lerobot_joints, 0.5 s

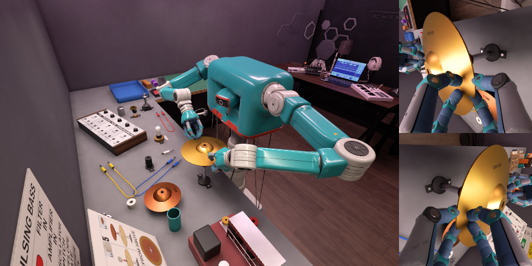R joints 62 24 -60 116 66 -58 51, 328 109 194, 1 76 -66, 70 46 54, 17, tips 0 -18 124, 11 0 121, 0 12 122, -17 0 125. L joints 8 84 -12 122 126 -63 -21, 326 287 194, 1 -76 -65, -71 45 -54, 19, tips 0 17 123, 15 0 121, 0 -15 121, -15 0 122. Torso joints 508. Base. Camera 646 814 725, -36 -76 -55, -90 43 0
{"right_j1.pos": 62.2, "right_j2.pos": 24.2, "right_j3.pos": -59.6, "right_j4.pos": 115.9, "right_j5.pos": 65.5, "right_j6.pos": -58.2, "right_j7.pos": 50.7, "right_grip.pos": 14, "right_thumb_x.pos": 0.0, "right_thumb_y.pos": -18.3, "right_thumb_z.pos": 124.5, "right_index_x.pos": 11.3, "right_index_y.pos": 0.0, "right_index_z.pos": 121.3, "right_middle_x.pos": 0.0, "right_middle_y.pos": 12.4, "right_middle_z.pos": 122.4, "right_ring_x.pos": -16.6, "right_ring_y.pos": 0.0, "right_ring_z.pos": 124.7, "left_j1.pos": 7.9, "left_j2.pos": 83.9, "left_j3.pos": -11.6, "left_j4.pos": 121.7, "left_j5.pos": 126.0, "left_j6.pos": -62.8, "left_j7.pos": -20.5, "left_grip.pos": 15, "left_thumb_x.pos": 0.0, "left_thumb_y.pos": 17.4, "left_thumb_z.pos": 122.9, "left_index_x.pos": 15.1, "left_index_y.pos": 0.0, "left_index_z.pos": 121.3, "left_middle_x.pos": 0.0, "left_middle_y.pos": -14.9, "left_middle_z.pos": 121.0, "left_ring_x.pos": -15.4, "left_ring_y.pos": 0.0, "left_ring_z.pos": 122.1, "t1.pos": 507.6, "forward.pos": 0.0, "left.pos": 0.0, "turn_left.pos": 0.0}

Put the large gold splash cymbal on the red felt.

{"right_j1.pos": 56.4, "right_j2.pos": 23.1, "right_j3.pos": -64.8, "right_j4.pos": 112.0, "right_j5.pos": 60.2, "right_j6.pos": -53.6, "right_j7.pos": 46.5, "right_grip.pos": 2, "right_thumb_x.pos": -1.0, "right_thumb_y.pos": -0.3, "right_thumb_z.pos": 115.5, "right_index_x.pos": 6.2, "right_index_y.pos": -5.0, "right_index_z.pos": 120.2, "right_middle_x.pos": -5.0, "right_middle_y.pos": 4.4, "right_middle_z.pos": 119.4, "right_ring_x.pos": 7.3, "right_ring_y.pos": -5.0, "right_ring_z.pos": 110.8, "left_j1.pos": 7.1, "left_j2.pos": 77.9, "left_j3.pos": -18.5, "left_j4.pos": 118.9, "left_j5.pos": 117.8, "left_j6.pos": -61.0, "left_j7.pos": -23.8, "left_grip.pos": 3, "left_thumb_x.pos": -1.0, "left_thumb_y.pos": 3.5, "left_thumb_z.pos": 115.1, "left_index_x.pos": 8.0, "left_index_y.pos": 5.0, "left_index_z.pos": 118.5, "left_middle_x.pos": -4.0, "left_middle_y.pos": -8.7, "left_middle_z.pos": 119.3, "left_ring_x.pos": 0.4, "left_ring_y.pos": 5.0, "left_ring_z.pos": 112.5, "t1.pos": 507.6, "forward.pos": 0.1, "left.pos": 0.0, "turn_left.pos": 0.0}
